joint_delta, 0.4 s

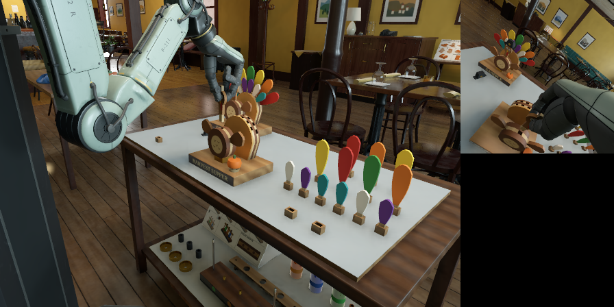R joints -55 -1 138 -9 -100 10, 329 340 242, 1 2 -100, 76 65 2, 3, tips 20 45 149, 31 67 150, 8 66 150, -14 51 67. Torso joints 659. Base. Camera 370 -538 420, -2 93 -38, 100 2 1

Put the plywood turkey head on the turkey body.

R507488498502514496497t502518493i498492497m499490495r500500500 B500500500
